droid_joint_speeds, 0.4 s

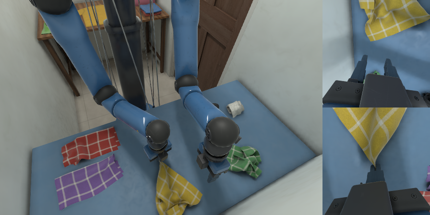R joints -27 15 95 0 -110 14, 472 -16 785, 1 0 -100, 22 -97 0, 2. L joints -11 28 92 -2 -111 -80, 606 120 880, 17 1 -99, -99 0 -17, 45. Torso joints 612. Base. Camera 694 -95 1444, -57 22 -79, 33 94 2

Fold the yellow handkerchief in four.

[-0.04, -0.32, 0.42, 0.01, -0.09, -0.12, 1.00, -0.13, 0.16, -0.32, 0.01, 0.10, 0.14, 0.53, 0.000, 0.000, 0.000, 0.000]
